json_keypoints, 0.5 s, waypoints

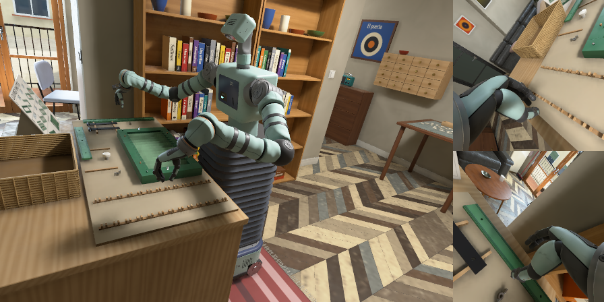R 495 -536 121, 0 2 -100, 18 -98 -2, 54, tips 13 6 105, 20 72 105, 6 73 105. L 521 400 163, -1 0 -100, -94 34 1, 12, tips 12 -27 104, 20 -51 105, 6 -52 105. Base. Camera 771 1096 600, -50 -77 -40, -86 49 13
{"right": {"points": [495.4, -538.1, 240.9, 488.7, -500.0, 121.5, 501.9, -572.5, 120.3], "thumb": [12.8, 6.2, 104.7], "index": [19.6, 72.3, 105.4], "middle": [5.5, 72.7, 105.2]}, "left": {"points": [521.5, 399.6, 282.6, 505.8, 405.5, 162.7, 536.0, 394.5, 162.5], "thumb": [12.5, -27.0, 104.2], "index": [19.7, -51.4, 104.9], "middle": [5.6, -51.8, 105.1]}, "base": [0.0, 0.0, 0.000]}

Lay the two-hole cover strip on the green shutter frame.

{"right": {"points": [486.5, -576.1, 184.0, 485.8, -537.6, 64.6, 486.6, -611.4, 63.5], "thumb": [12.5, 5.7, 104.6], "index": [19.6, 72.4, 105.4], "middle": [5.5, 73.0, 105.3]}, "left": {"points": [521.6, 399.7, 282.6, 505.7, 405.6, 162.7, 536.1, 394.5, 162.5], "thumb": [12.6, -27.3, 104.2], "index": [19.8, -51.5, 104.9], "middle": [5.5, -51.8, 105.2]}, "base": [0.0, 0.1, 0.000]}
